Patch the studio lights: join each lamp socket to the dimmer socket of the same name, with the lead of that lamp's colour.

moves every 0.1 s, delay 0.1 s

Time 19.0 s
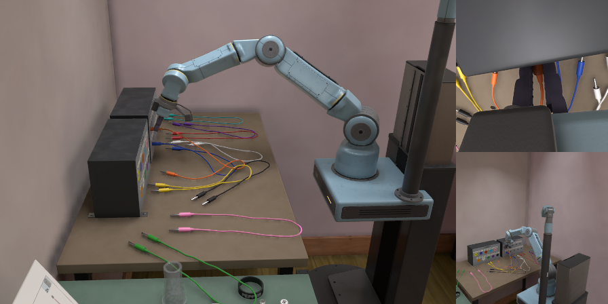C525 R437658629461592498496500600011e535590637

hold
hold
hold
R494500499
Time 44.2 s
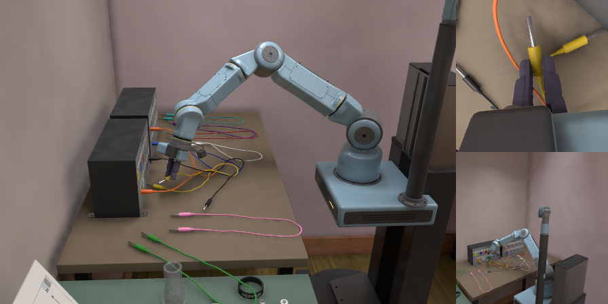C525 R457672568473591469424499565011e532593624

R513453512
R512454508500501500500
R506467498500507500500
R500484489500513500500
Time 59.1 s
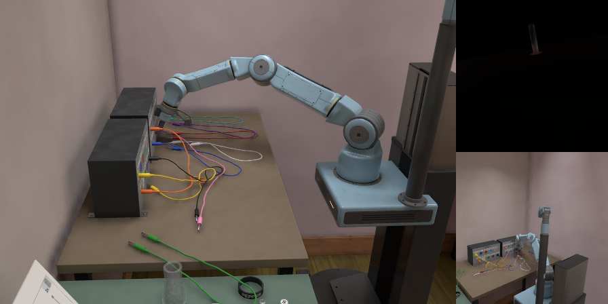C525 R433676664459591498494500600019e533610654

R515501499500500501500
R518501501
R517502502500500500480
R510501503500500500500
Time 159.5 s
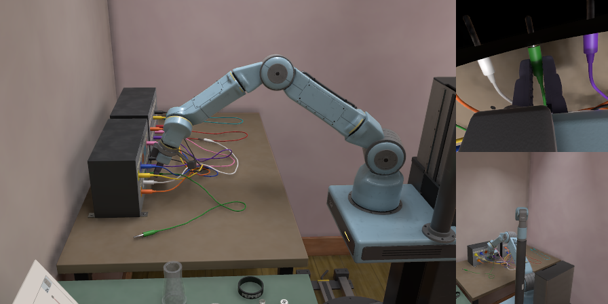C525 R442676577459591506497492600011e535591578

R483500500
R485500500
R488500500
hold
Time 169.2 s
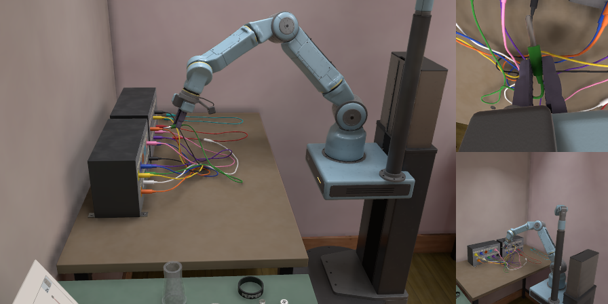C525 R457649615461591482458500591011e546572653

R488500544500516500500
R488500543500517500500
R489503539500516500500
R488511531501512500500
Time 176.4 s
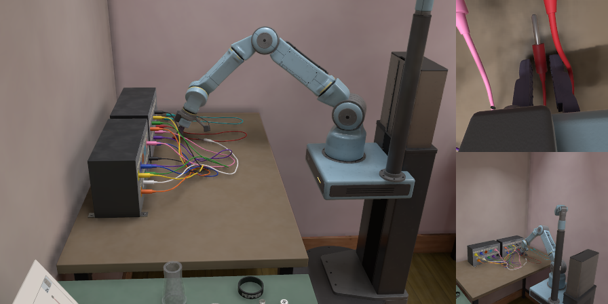C525 R450687675458590498494500600013e535589677

R500501503
hold
hold
hold
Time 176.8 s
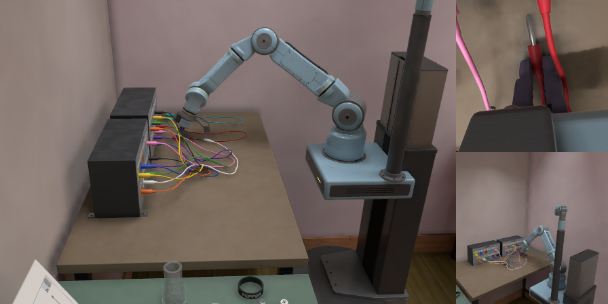C525 R450687675457590498494500600011e535589677

R502491502
R504480505
R508469506
R511463506
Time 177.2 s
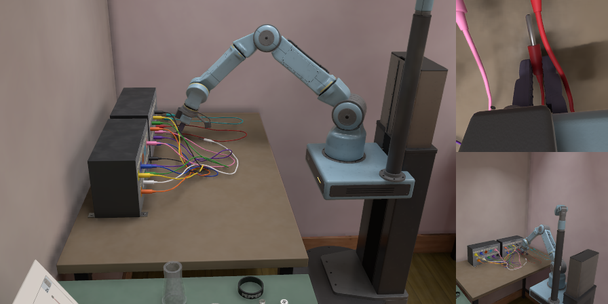C525 R451682677457590498494500600011e537587678

R515457505
R519454502
R521453499
R521455494
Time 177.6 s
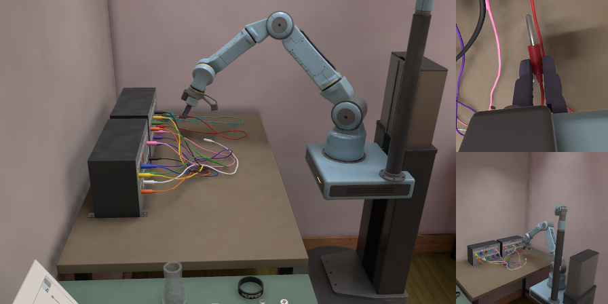C525 R459663678457590498494500600011e548575678

R515465480500500500500
R507476463
R500490452500500500500
R496497449e496498474
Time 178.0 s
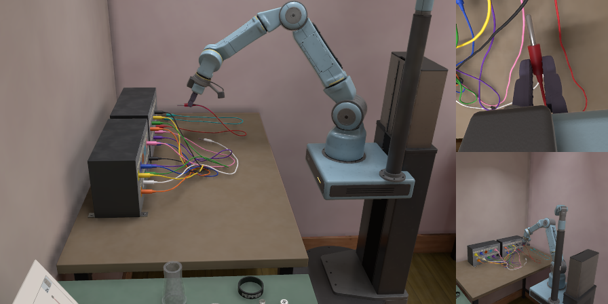C525 R464649667457590498495500600011e558565672

R495500448e493500474
R495500448500500501500e493501472
R495500448
R495500448
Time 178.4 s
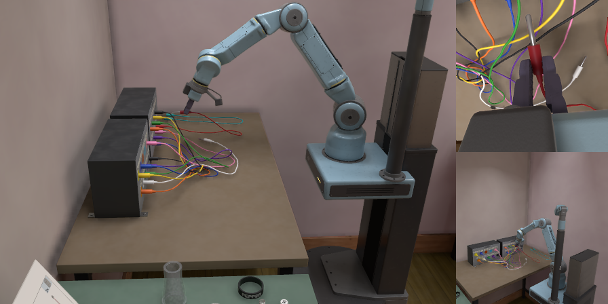C525 R461649641456590498495500600011e555565657

R495500449
R495500447
R495500448500500501500
R495500448
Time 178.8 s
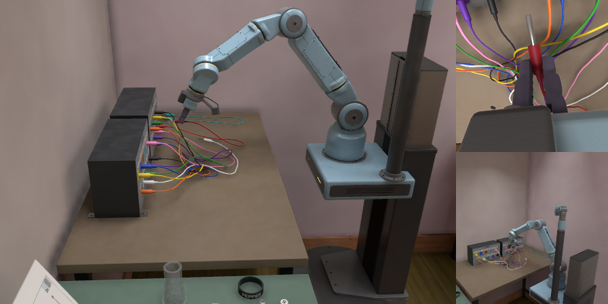C525 R459649618456590498495500600011e551568643

R495500448
R495501448
R495500449500500501500
R495499448
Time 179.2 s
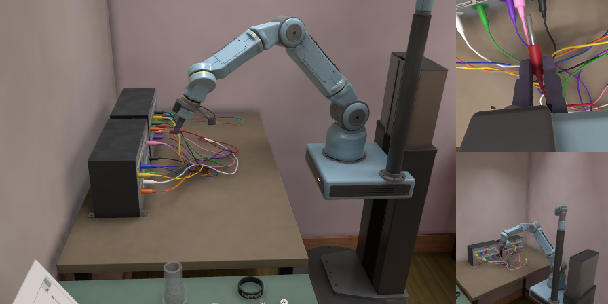C525 R457649598455589498495500600011e548572633

R495500447
R494502449
R491510457
R488519468
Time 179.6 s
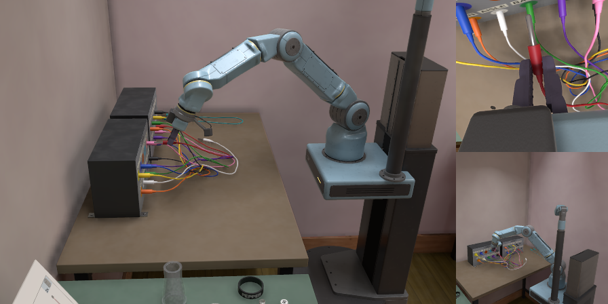C525 R454650576455589498495500600011e545580619

R487522483
R490518494
R494510500
hold
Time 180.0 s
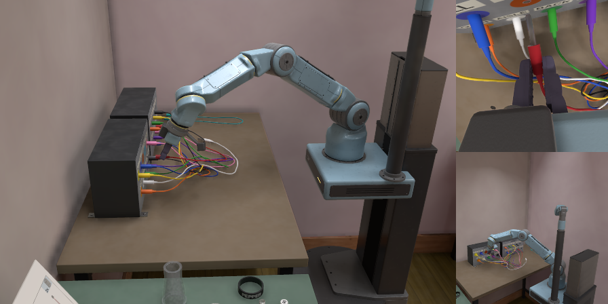C525 R449658570455589498495500600011e539591612

R500500500
hold
hold
R497500500500500498500
R494500500500501496500
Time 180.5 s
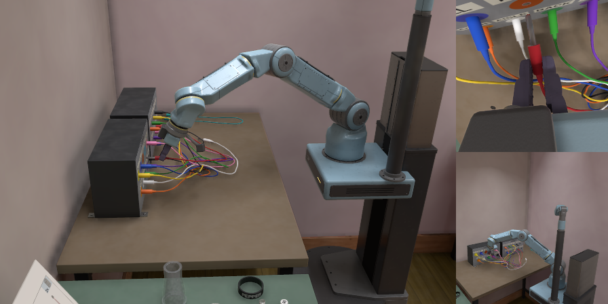C525 R449658570455589498495500600011e539591612

R491500500
R491500499
R489500499
R485500499
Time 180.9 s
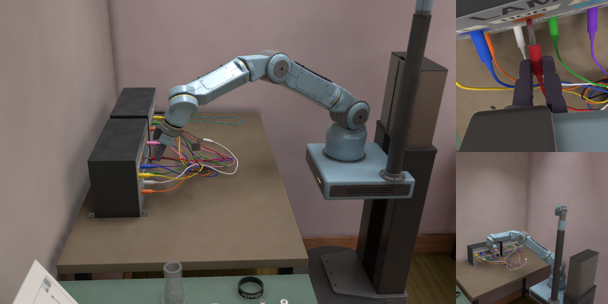C525 R445658569458591498496500600011e536596612

R484500499
R483500499
R483500499500499501500
R482500499
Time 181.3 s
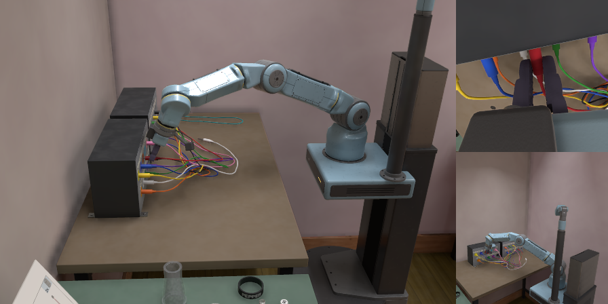C525 R441658569460591499496500600012e532604610

R487500499
hold
hold
hold
R495499499
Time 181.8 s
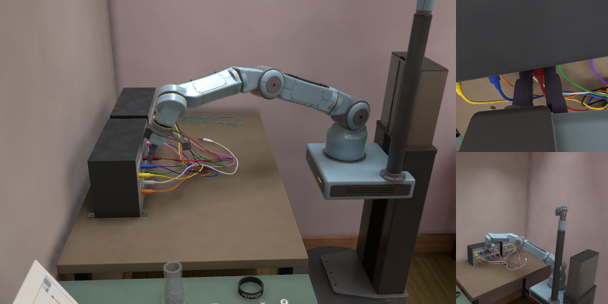C525 R439658569461592499496500600011e530608609

R500500500500499504510
R500499500500499503508
hold
R499500500
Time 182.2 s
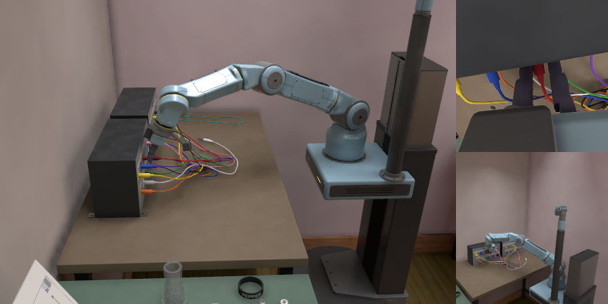C525 R439658569458591499496499600020e531605610

hold
hold
hold
hold
R505489499500500500508
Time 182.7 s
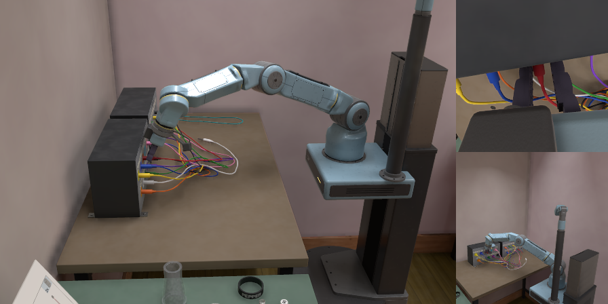C525 R439658569458591498495500600020e531605610

R510480501
R512477516
R510482534500501500500e510464528
R507489548500502500500
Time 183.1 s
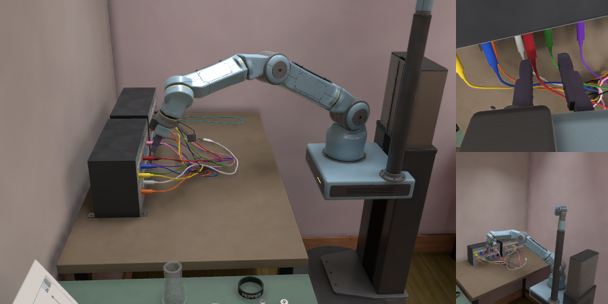C525 R443651574458591499495499600027e535597612

R505496553
R503500554500501500500
R503500555500502500500
R503500556500502500500
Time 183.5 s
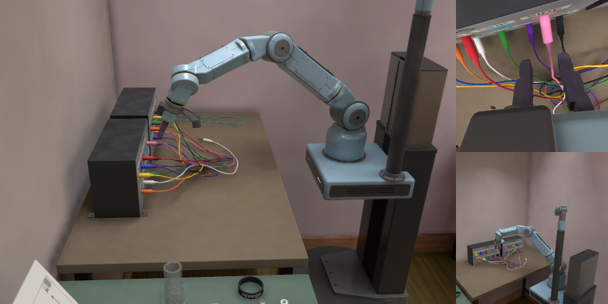C525 R445649597457590499498500600028e539584628

R503500556500502499500
R503500555
R503500554500501500500
R502500555500502500500
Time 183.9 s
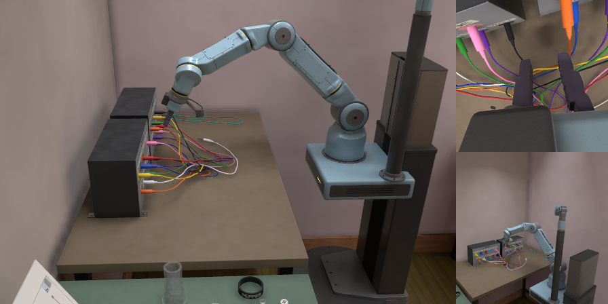C525 R447649621458591500500500600028e542577641

R502499556500502500500
R503500556500502500500
R503500555
R503500554500502500500
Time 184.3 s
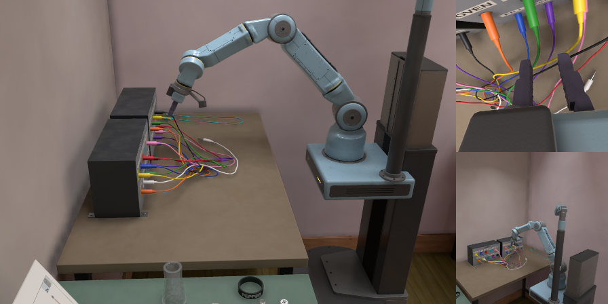C525 R448649645458591501503500600028e545573654

R503500554
R503500555500501500500
R503500556500502500500
R503500555e504504532
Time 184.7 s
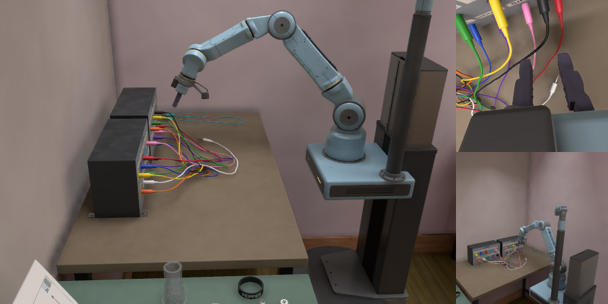C525 R450649669457590502505500600028e547573667

R503500555500502500500
R502500556
R502500555500501500500
R503500555500502500500
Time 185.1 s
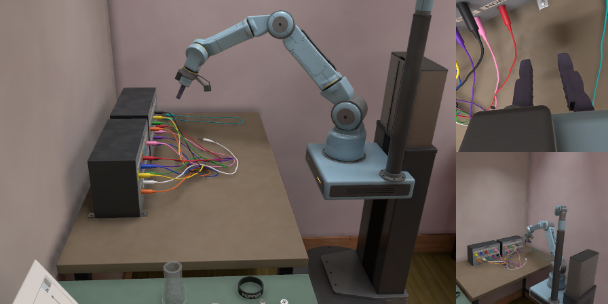C525 R451649693458591503507500600028e549575680

R503499556
R503500556500501501500
R502501555500502501500
R500505552500502500500
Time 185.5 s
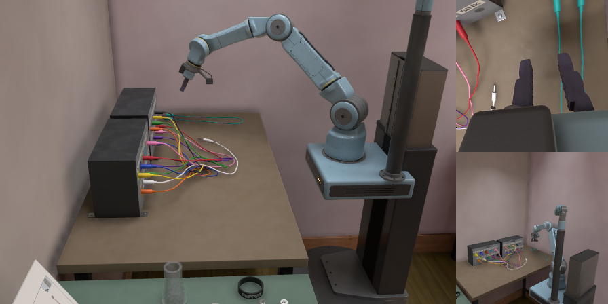C525 R453649721457590504510500600028e550581695

R497511547
R490524533500501500500
R484536517
R480542506
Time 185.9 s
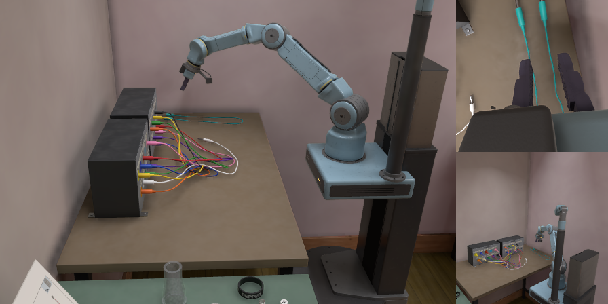C525 R451656735458590505511500599028e547590702

R482539503
R485532501
R489523501
R494511500
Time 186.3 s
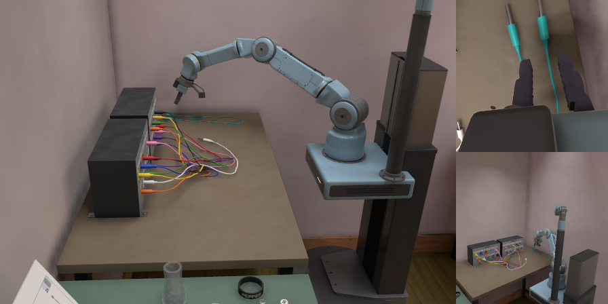C525 R443672737458590505511500599028e539604704

R498504500
hold
hold
R497508500500499500500
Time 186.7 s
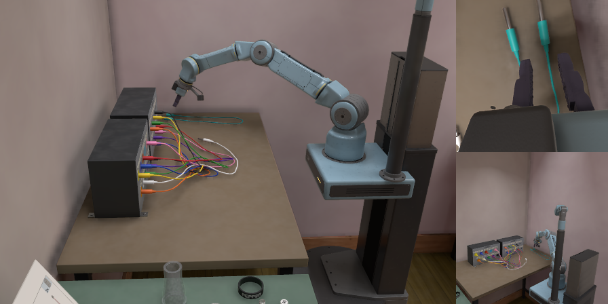C525 R443674737457590505512500599028e537607704

R493517501
R489525501500499499500
R489525502
R491522502
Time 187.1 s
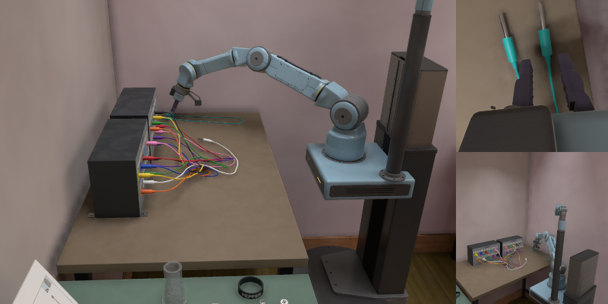C525 R439681737458591504510500599027e534613704

R493516501
R496508500
hold
R500500500
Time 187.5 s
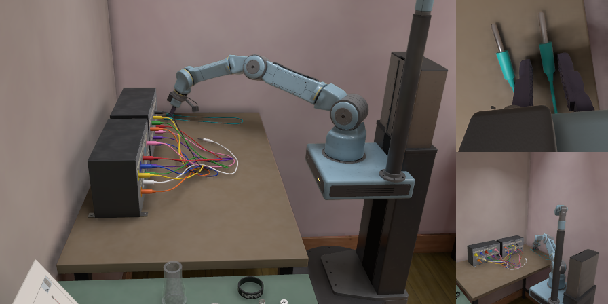C525 R437687737458591504510500599028e531621704

R500500500500500500472
hold
hold
hold
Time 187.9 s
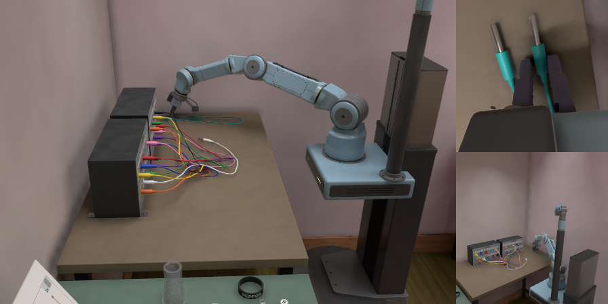C525 R437687737458591504510500599012e531621704

hold
hold
hold
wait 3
R504491500
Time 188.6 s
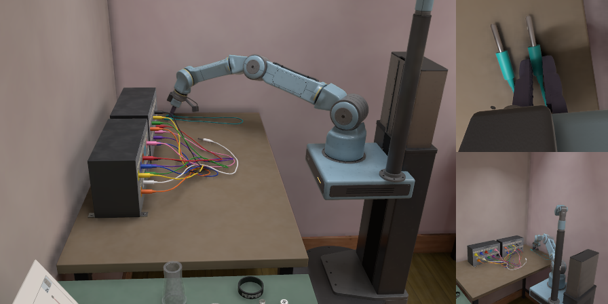C525 R437687737458591504510500599011e531621704

R509481499
R514470498
R516464496
R517462487500499500500e520459499
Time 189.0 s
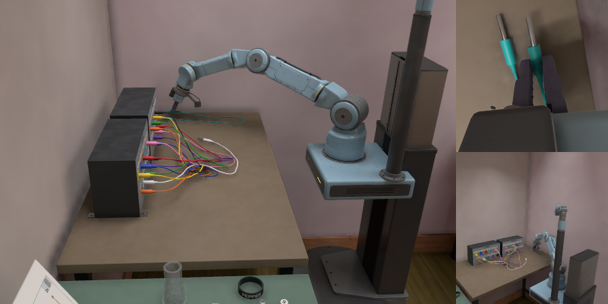C525 R440680737458591505510500599011e534613704

R516468475500498500500
R510482462500496500500
R504493454500495499500
R501499451499495499500
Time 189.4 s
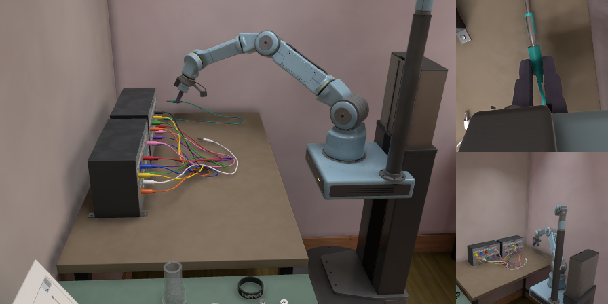C525 R446667727457590504507499600011e542596701

R500500450499495500500
R500500451500495500500
R500502452500495499500
R496511461500495499500
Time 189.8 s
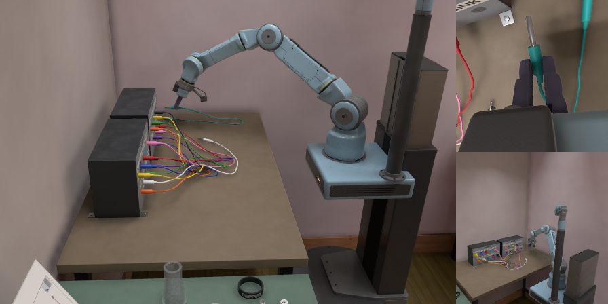C525 R446666706458591500500500600011e542589692

R492520473500497500500
R490522486
R492518495
R496509500
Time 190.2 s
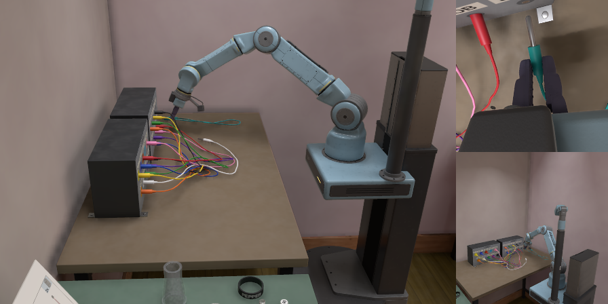C525 R443674692459591498495500600011e536592687

hold
R500499500
hold
hold
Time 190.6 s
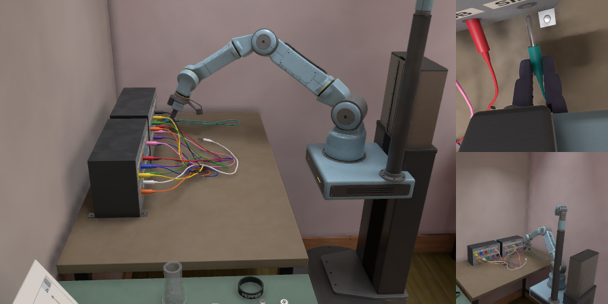C525 R442676693458591498495500600011e536593687

hold
R497500500
R494501500
R492501499
R491500499
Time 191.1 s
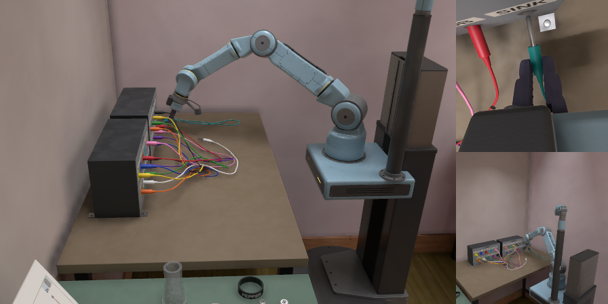C525 R440676693458591498495500600011e535594686

R489500499
R486500499
R484500499
R482500499
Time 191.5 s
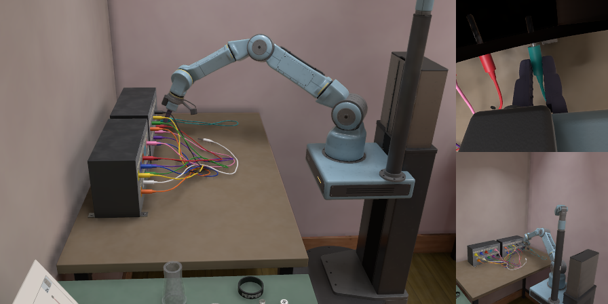C525 R436676692459591498495500600011e532598685

R483500499501500501500
R485501499
R487500499
hold
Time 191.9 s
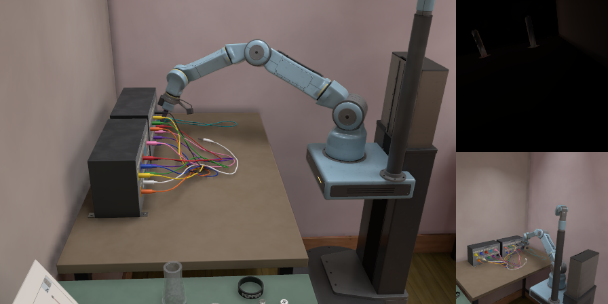C525 R433676692461592498496500600011e529602684

hold
hold
R494500500
R499500500500500504510
R500500500500500503508
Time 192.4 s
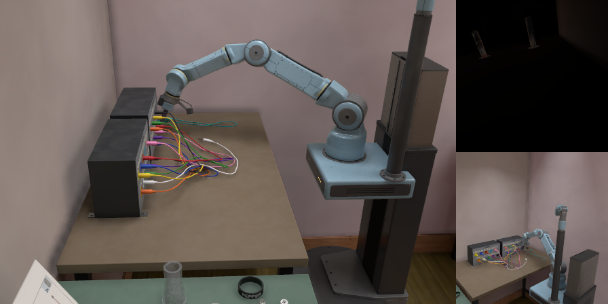C525 R433676692461592499496500600011e530601684

hold
hold
hold
hold
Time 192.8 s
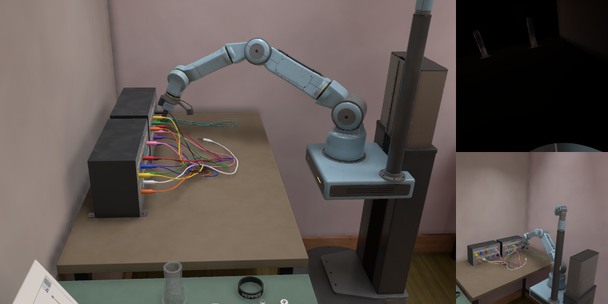C525 R433676692459591499495500600019e530601684

hold
hold
R500500501
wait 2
R504490500
R510478499
R516465499
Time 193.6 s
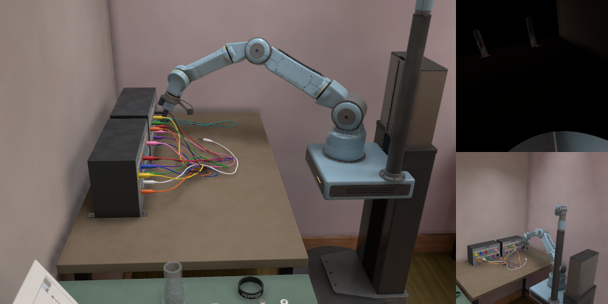C525 R433675692459591499496500600019e531599684

R520457499
R523453499
R527455497500501500500
R534471488500506500500
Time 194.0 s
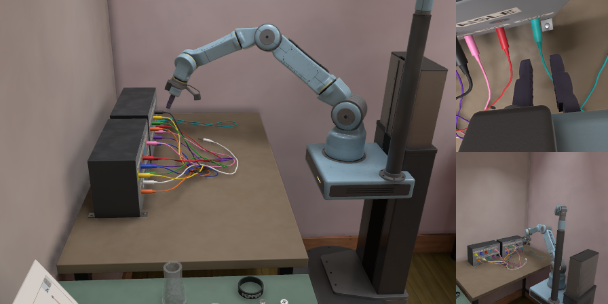C525 R442657692458591499496499600019e540585683

R542488478500511500500
R545497473500513500500
R546500473500513500500e531469473
R546501473500513500500
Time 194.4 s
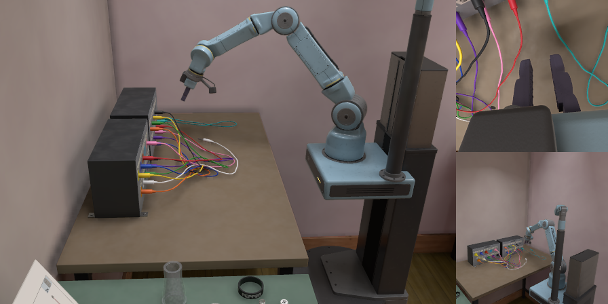C525 R459649684458591505509499600019e554569674

R547500473500513500500
R546500472500513500500
R546501473500513500500
R543504474500513499500
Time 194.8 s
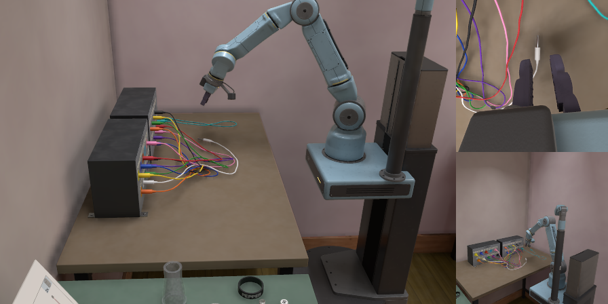C525 R479649671459590513529500596019e568558661

R536511478500513499500
R517525488500508500500
R497537499500503500500
R486543506
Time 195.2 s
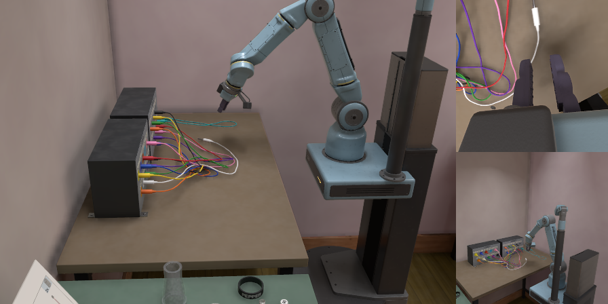C525 R493654662461590519544500590019e574554650

R484540507
R487531507
R491522505
R495510502
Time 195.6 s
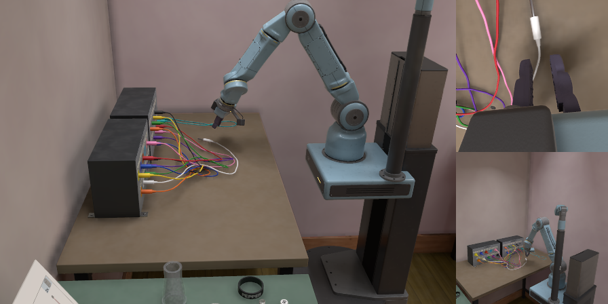C525 R487671665462590519545500589019e559562648

R498503501
hold
hold
hold
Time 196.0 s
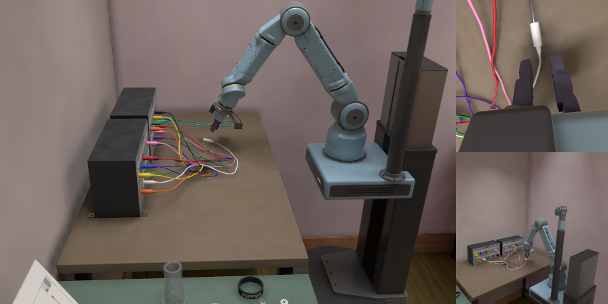C525 R486674666462590519545500589019e556564647

hold
R500500499
hold
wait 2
R496509501
